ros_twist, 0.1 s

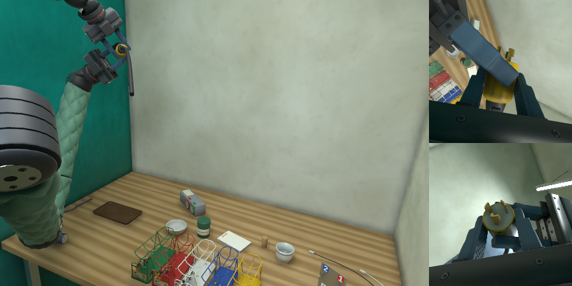R 622 -549 710, -58 -60 56, 28 50 82, 37. L 614 -549 712, 23 -61 -76, -8 -79 61, 37. Camera -441 -297 747, 82 -48 -31, -49 -87 4

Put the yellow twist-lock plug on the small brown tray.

right_twist: {linear: {x: 0.000, y: 0.000, z: 0.000}, angular: {x: 0.00, y: 0.00, z: 0.00}}
right_gripper: {position: 0.000}
left_twist: {linear: {x: 0.000, y: 0.000, z: 0.000}, angular: {x: 0.00, y: 0.00, z: 0.00}}
left_gripper: {position: 0.060}
